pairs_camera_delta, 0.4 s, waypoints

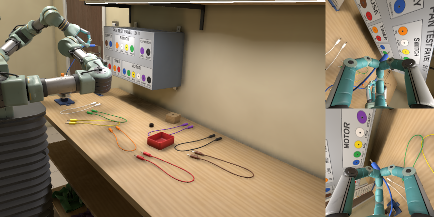R -301 -174 1430, 52 45 72, -65 76 0, 1, tips 0 -6 130, 9 4 133, -9 4 133. L -406 -348 1540, 67 52 52, 47 -85 25, 1, tips 0 6 129, 9 -4 133, -9 -4 132. Base. Camera 533, 5 -95 -31

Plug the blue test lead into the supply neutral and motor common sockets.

R: position x=+0 y=+1 z=-2 rotation rx=-0.2 ry=+0.7 rz=+0.4 grip=-1 thumb thumb_x=+0 thumb_y=+5 thumb_z=-3 index index_x=-10 index_y=-4 index_z=-8 middle middle_x=+11 middle_y=-5 middle_z=-9 | L: position x=+0 y=-1 z=-3 rotation rx=+0.2 ry=+0.0 rz=+0.1 grip=-1 thumb thumb_x=+0 thumb_y=-5 thumb_z=-3 index index_x=-14 index_y=+7 index_z=-11 middle middle_x=+13 middle_y=+6 middle_z=-10 | base forward=+5 left=+50 turn_left=+3.4
